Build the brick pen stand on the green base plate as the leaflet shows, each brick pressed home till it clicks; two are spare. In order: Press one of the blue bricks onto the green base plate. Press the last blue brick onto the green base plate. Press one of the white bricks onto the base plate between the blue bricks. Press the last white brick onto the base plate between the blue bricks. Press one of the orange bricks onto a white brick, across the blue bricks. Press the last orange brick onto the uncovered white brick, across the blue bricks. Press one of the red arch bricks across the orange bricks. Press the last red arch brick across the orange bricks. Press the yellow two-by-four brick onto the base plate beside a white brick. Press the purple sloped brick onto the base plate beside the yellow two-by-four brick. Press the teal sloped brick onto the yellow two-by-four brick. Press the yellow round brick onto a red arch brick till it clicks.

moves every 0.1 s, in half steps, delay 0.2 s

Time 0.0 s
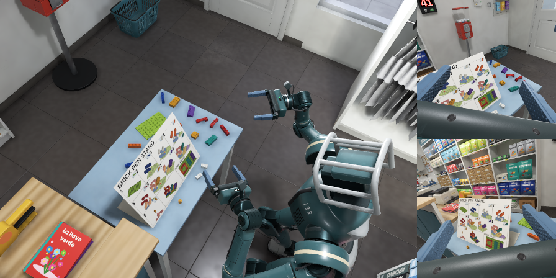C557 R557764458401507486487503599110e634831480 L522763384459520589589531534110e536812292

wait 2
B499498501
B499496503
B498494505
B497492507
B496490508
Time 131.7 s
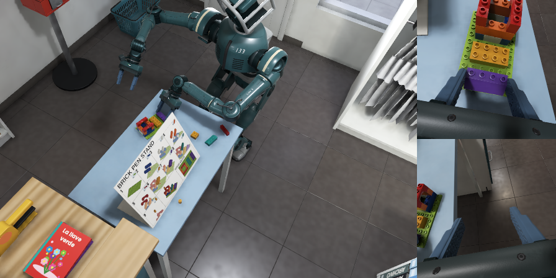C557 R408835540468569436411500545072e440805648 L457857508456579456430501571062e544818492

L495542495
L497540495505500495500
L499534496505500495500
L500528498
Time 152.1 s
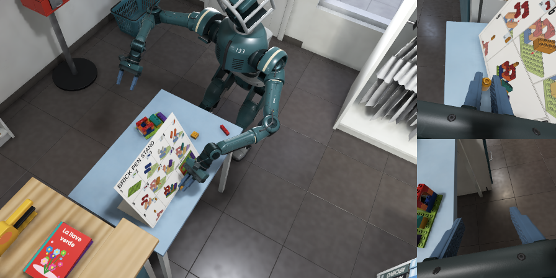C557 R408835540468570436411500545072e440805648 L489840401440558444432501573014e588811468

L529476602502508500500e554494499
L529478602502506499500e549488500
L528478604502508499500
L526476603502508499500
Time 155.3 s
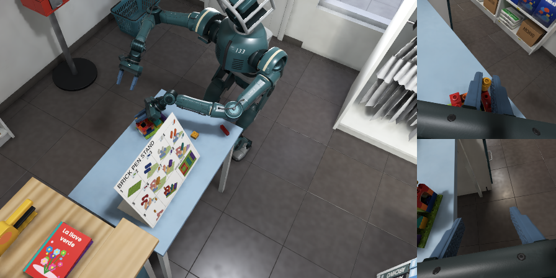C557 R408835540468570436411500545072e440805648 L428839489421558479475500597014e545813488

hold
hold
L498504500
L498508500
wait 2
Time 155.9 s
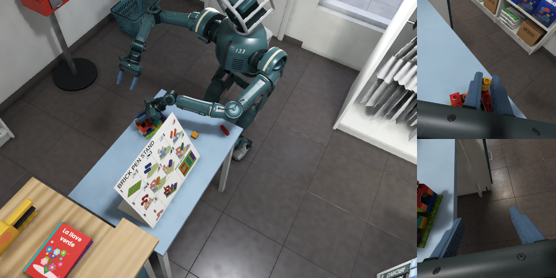C557 R408835540468570436411500545072e440805648 L428840489421558479475500597014e545813488

hold
hold
hold
L500500498
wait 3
L500502500
L500506500
L500508500
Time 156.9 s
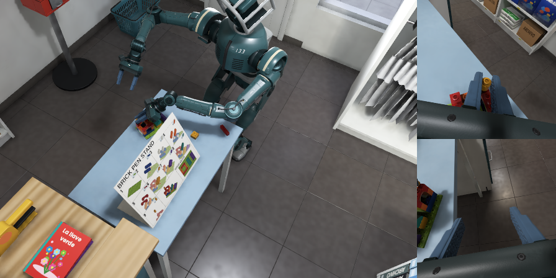C557 R408835540468570436411500545072e440805648 L428841489421558479475500597014e545814489

L500506500
L500506500
L498510500
L498512500500500498500
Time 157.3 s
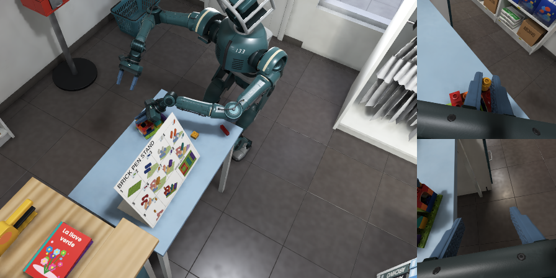C557 R408835540468570436411500545072e440805648 L428842489421558479475500597014e545814489

L498514500
L498516500
hold
L498514500
L500510500
L500508500500500498500
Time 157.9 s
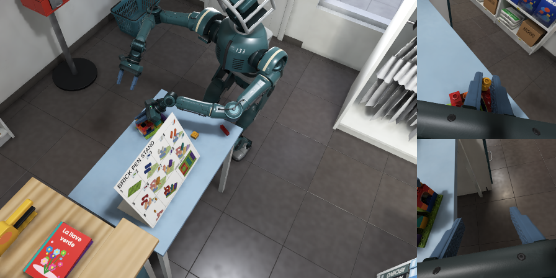C557 R408835540468569436411500545072e440805648 L428842489421558479475500597014e545815489

L500506500
L500506500500500500500
hold
hold
L500500500
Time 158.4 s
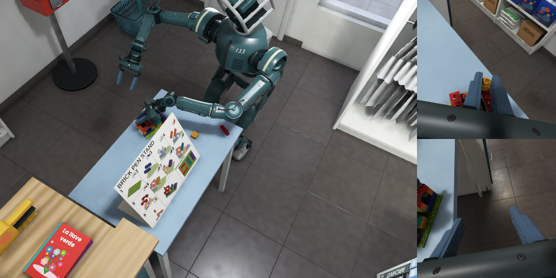C557 R408835540468570436411500545072e440805648 L428842489421558479475500597014e545815489

L500494500
hold
L500494500
hold
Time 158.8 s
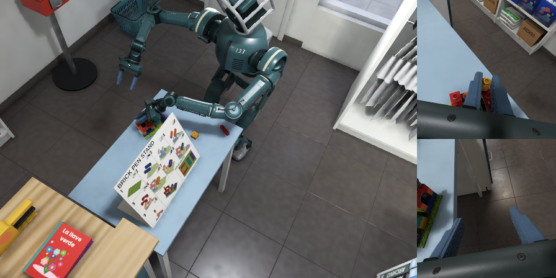C557 R408835540468570436411500545072e440805648 L428841489421558479475500597014e545815489

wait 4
L500502502
L500504502
Le500494498
hold
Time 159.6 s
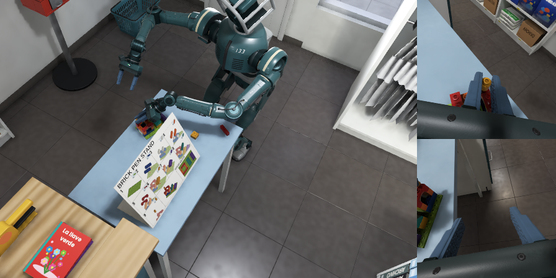C557 R408835540468570436411500545072e440805648 L428841489421558479475500597014e545814489

hold
hold
L500502500
hold
L500504500
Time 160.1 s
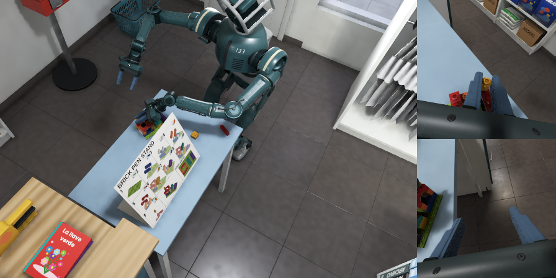C557 R408835540468570436411500545072e440805648 L428841489421558479475500597014e545813488

L500506500
L500508500
L500510500500500498500
L498512500
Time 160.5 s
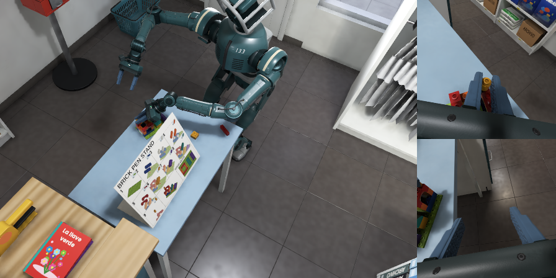C557 R408835540468570436411500545072e440805648 L428842489421558479475500597014e545814488

L498514500501500496500
hold
hold
L500506500
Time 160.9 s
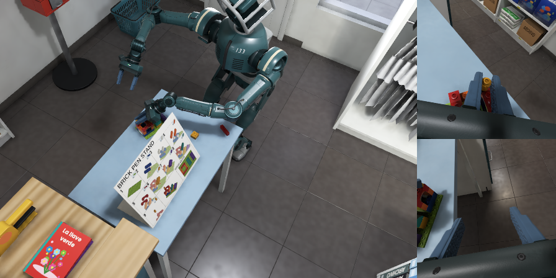C557 R408835540468569436411500545072e440805648 L428843489421558479475500597014e545814489

L500504500500500500500
L502502500
L502500500
L502500500500500500500
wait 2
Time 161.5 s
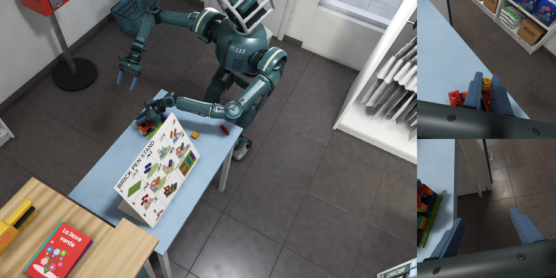C557 R408835540468570436411500545072e440805648 L428843489421558479475500597014e545814489

L500500500500500500510
hold
hold
hold
L500496500
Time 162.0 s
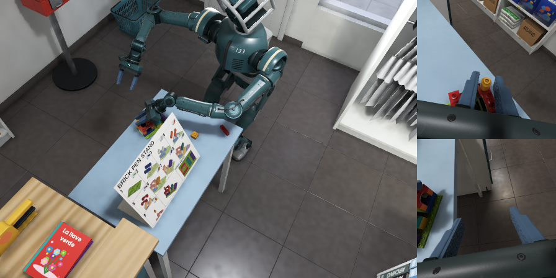C557 R408835540468570436411500545072e440805648 L428843489421558479475500597024e545814489

L500482500
L500468498500500500488
L500474500
L500486500500500502477
L500494500
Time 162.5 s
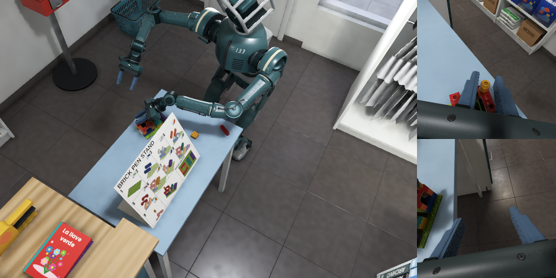C557 R408835540468570436411500545072e440805648 L428840489421558479475500597023e545813488

L502496499501502502500
hold
L500502500500500500500
L498506500
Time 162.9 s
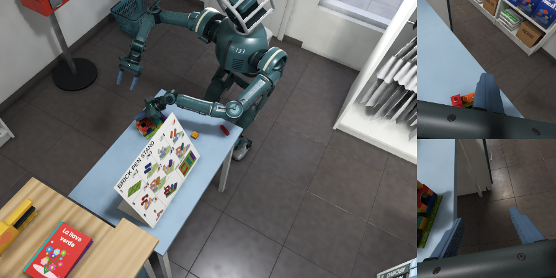C557 R408835540468570436411500545072e440805648 L428838489420557480475500597000e545812487

L500510500
L500510500
L498508500500500498500
L498510500
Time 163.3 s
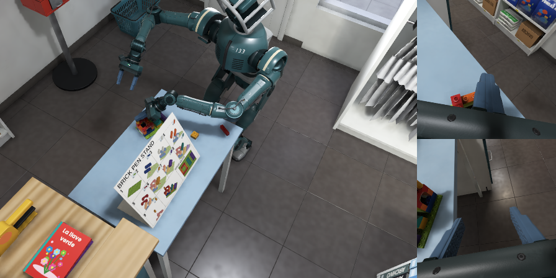C557 R408835540468570436411500545072e440805648 L428839489420557480475500597000e545813488

L498512500
hold
L500512500501500496500
L502510500
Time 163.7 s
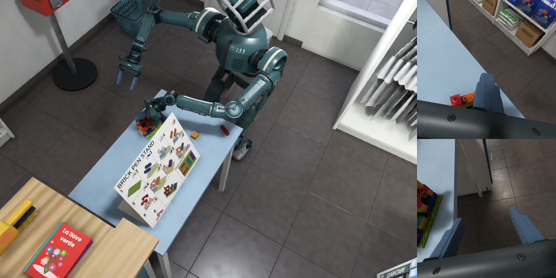C557 R408835540468569436411500545072e440805648 L428839489420557480475500597000e545813488

L502506499500500498500
L502500499500500500500
L502494499500500500512
L500484500
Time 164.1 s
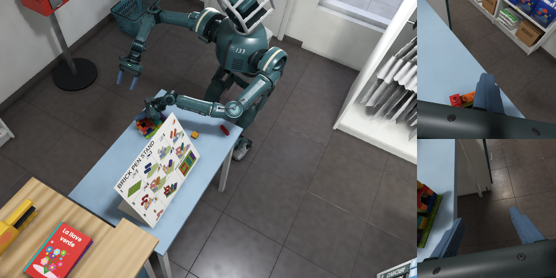C557 R408835540468569436411500545072e440805648 L428839489421557480476500597000e545813488

L500478500500500500530
L500484502
hold
L500500500
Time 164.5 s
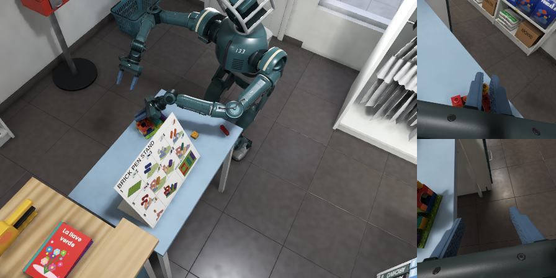C557 R408835540468570436411500545072e440805648 L428836489420557480476500597017e545811487

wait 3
L500498500
L506480501
L518462502500500500503
L553468509500502498500
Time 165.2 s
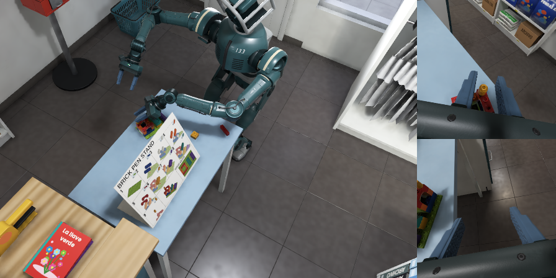C557 R408835540468570436411500545072e440805648 L428836489421557480476500597030e545811487

L586486517501506494505
L606502522501508494500
L610508523501510494504
L610514523502510492500e582504458
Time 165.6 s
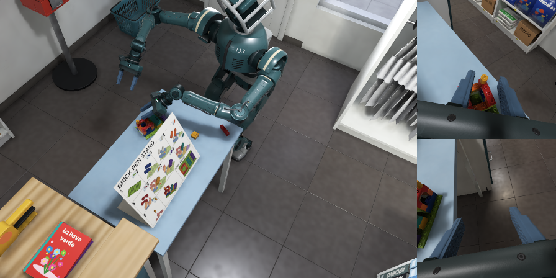C557 R408835540468570436411500545072e440805648 L439830491421559482477500597038e553810481

L612514523502508490504
L612512523502508492500
L612512523502510492505
L610512523500510492500
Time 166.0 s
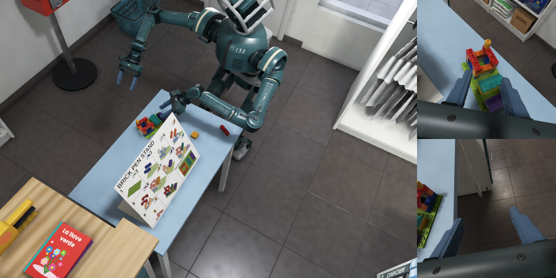C557 R408835540468569436411500545072e440805648 L462832496423562487483500599046e570812472

L610512523500508492500
L606512522502508492500e583488489
L598512520502508492500
L572508515501506494500
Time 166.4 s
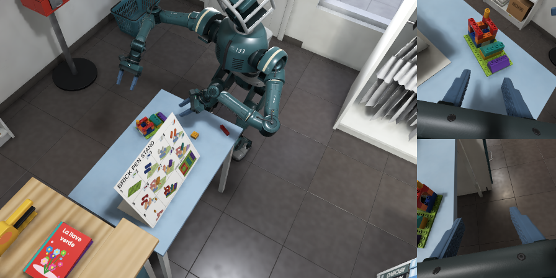C557 R408835540468569436411500545072e440805648 L485834502425566492490500599051e589812468

L543506510501504496500
L517504504
hold
L500500500
